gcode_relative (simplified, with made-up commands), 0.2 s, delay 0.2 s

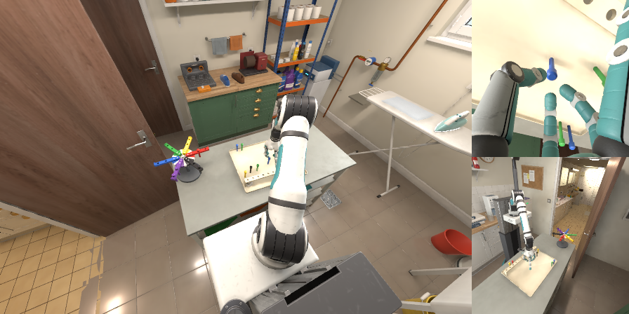R 551 -330 111, 0 0 -100, 50 87 0, 27, tips 0 -22 146, 109 -35 133, 13 17 146, -12 17 147, -113 -37 129. Base. Camera 13 155 933, 58 -24 -78, -39 -92 0

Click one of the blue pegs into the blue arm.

G91 G1 X-0.1 Y0.4 Z0.2
